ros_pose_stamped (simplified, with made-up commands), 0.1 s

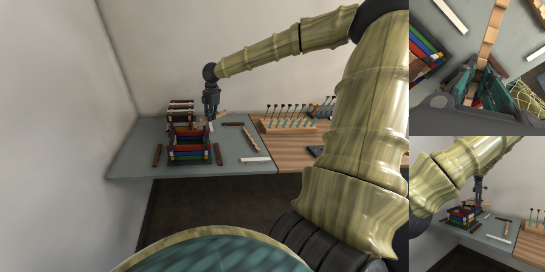R 690 -355 202, 0 0 -100, -98 -18 0, 16. Base. Head -26 41. Camera 126 -39 622, 68 -33 -66, -44 -90 0
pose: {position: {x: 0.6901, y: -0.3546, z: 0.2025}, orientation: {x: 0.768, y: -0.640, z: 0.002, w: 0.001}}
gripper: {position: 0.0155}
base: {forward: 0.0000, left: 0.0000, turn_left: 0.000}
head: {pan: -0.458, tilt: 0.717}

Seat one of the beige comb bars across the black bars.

pose: {position: {x: 0.6977, y: -0.3197, z: 0.2081}, orientation: {x: 0.716, y: -0.699, z: 0.001, w: 0.001}}
gripper: {position: 0.0087}
